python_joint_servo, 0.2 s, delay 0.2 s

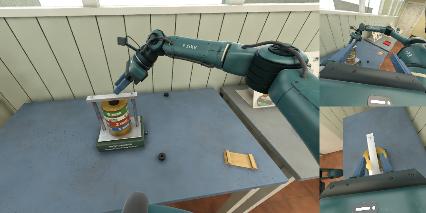R joints 96 14 -95 63 -48 57 -52, 564 78 273, -1 73 -69, 100 0 -1, 40. L joints 18 54 60 134 -48 87 1, 239 270 491, 50 -85 -16, -86 -50 -3, 110. Torso joints 458. Base. Head -8 40. Camera 113 -12 546, 76 -11 -64, -14 -99 0
right.servo_j([1.680, 0.245, -1.658, 1.100, -0.830, 0.999, -0.910])
right.gripper.move(0.040)
left.servo_j([0.312, 0.948, 1.049, 2.344, -0.836, 1.522, 0.018])
left.gripper.move(0.110)
torso.move(0.458)
base.move(0.000, 0.000, 0.000)
head.move(-0.139, 0.700)

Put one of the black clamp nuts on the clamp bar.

right.servo_j([1.705, 0.241, -1.645, 1.089, -0.823, 1.027, -0.896])
